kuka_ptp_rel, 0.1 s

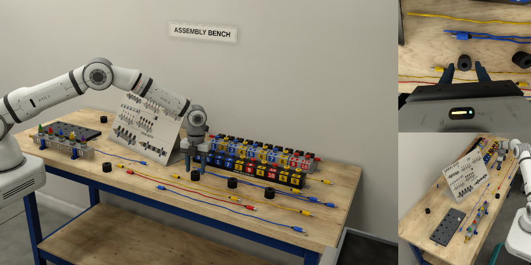R joints 54 61 61 0 58 -63, 469 -570 42, 0 1 -100, 15 -99 -1, 50. Torso joints 547. Base. Camera -716 -1198 741, 82 43 -38, 47 -88 1

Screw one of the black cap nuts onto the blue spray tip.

PTP_REL {A1 0.00, A2 0.50, A3 -0.36, A4 0.00, A5 -0.12, A6 0.00}
